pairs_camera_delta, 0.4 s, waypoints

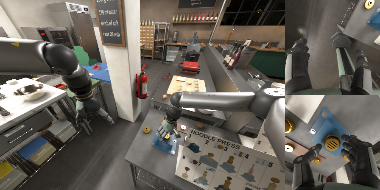R 165 272 650, -4 82 58, -93 18 -32, 57, tips 0 -39 145, 23 32 147, 0 35 147, -23 31 147. L -221 126 455, 0 81 59, 100 5 -7, 126, tips 0 76 145, 23 -74 147, 0 -74 147, -23 -74 147. Base. Camera 715, 0 -81 -59

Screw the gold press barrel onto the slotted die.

R: position x=-5 y=-17 z=+8 rotation rx=-0.1 ry=-8.7 rz=-6.4 grip=+12 thumb thumb_x=+0 thumb_y=-7 thumb_z=+0 index index_x=+0 index_y=+11 index_z=+0 middle middle_x=+0 middle_y=+7 middle_z=+0 ring ring_x=+0 ring_y=+11 ring_z=+0 | L: position x=+0 y=+0 z=+0 rotation rx=+0.1 ry=+0.0 rz=+0.0 | base forward=+0 left=+0 turn_left=+0.0
